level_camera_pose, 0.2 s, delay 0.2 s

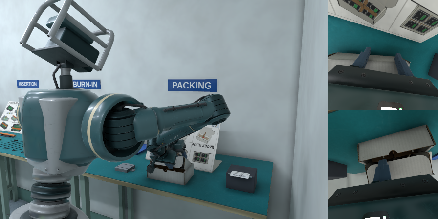R 26 406 1042, 32 70 63, -89 1 45, 0. L 79 437 1180, 33 92 22, 86 -19 -48, 65. Base. Camera 493, 0 14 99, 100 1 0
R507602511532570563411501545000 L520609545533592522586481452065 B500500500

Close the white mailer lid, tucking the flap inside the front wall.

R507603511530575559411500545000 L520610544532592521585481452066
